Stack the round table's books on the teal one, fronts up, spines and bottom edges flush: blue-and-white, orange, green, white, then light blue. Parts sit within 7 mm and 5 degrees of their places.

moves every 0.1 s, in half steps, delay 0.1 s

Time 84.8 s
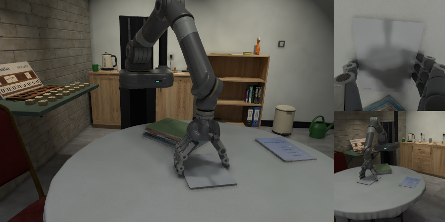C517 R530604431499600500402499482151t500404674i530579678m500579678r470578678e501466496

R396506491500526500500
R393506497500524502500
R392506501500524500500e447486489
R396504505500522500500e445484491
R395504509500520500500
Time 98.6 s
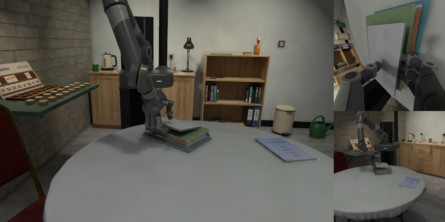C517 R500587498536583543447556437041t500467676i530531678m500531678r470537677e441446505

R485502481484500514500m500500501
hold
hold
Ri500499500
hold
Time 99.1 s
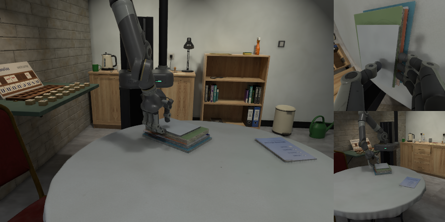C517 R497587494529589535442546432041t500467676i530531678m500531679r470531678e446440509

R505500505m500500499
R508500511
R510500514
R510500514
R511500510
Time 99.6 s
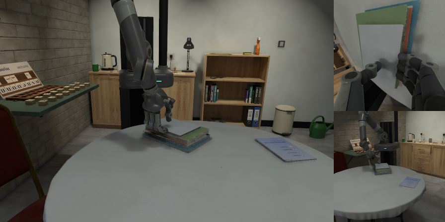C517 R499587496529589535442546432040t500467676i530530678m500531678r470531678e447440509

R509500510
R507500507
R505500507
hold
hold
